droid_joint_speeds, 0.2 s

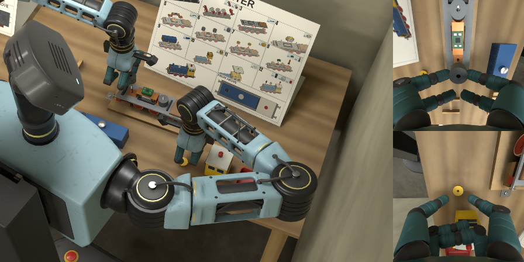R joints 88 58 -101 131 80 -81 65, 350 -173 59, 0 0 -100, 99 17 0, 32, tips 19 -24 131, 19 24 131, -19 -19 81, -19 10 107. L joints 105 31 -109 108 -81 75 -97, 427 80 106, 0 0 -100, -99 -17 0, 20, tips 19 18 109, 19 -18 109, -19 -12 106, -19 11 106. Torso joints 676. Base. Camera -388 -540 1459, 48 24 -84, 52 -85 6

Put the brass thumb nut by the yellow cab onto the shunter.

[0.00, 0.00, 0.00, 0.00, 0.00, 0.00, 0.00, 0.71, 0.000, 0.000, 0.000, 0.000, 0.000, 0.000, 0.000, 0.000, 0.000, 0.000, 0.011, -0.033, 0.00, 0.00, 0.00, 0.00, 0.00, 0.00, 0.00, 0.96, 0.000, 0.000, 0.000, 0.000, 0.000, 0.000, 0.000, 0.000, 0.000, 0.000, 0.000, 0.000, 0.000, 0.000, 0.000, 0.00]
